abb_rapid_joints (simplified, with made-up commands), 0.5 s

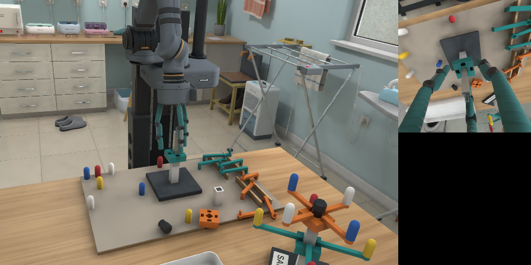R joints 69 -74 28 133 -10 7 -19, 462 -122 977, 23 0 -97, -49 87 -11, 76. Torso joints 858. Base. Camera 1320 -473 1467, -81 40 -43, 41 91 9
MoveAbsJ [68.9,-73.6,27.7,132.8,-10.2,7.1,-18.9], v10, fine, tool0;
g_MoveTo 76.4;
Set_torso [857.7];
Set_base [0.0,0.0,0.0];

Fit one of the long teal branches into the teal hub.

MoveAbsJ [66.6,-71.0,14.0,129.6,-8.9,26.8,-30.6], v200, fine, tool0;
Set_base [0.0,-0.2,0.0];
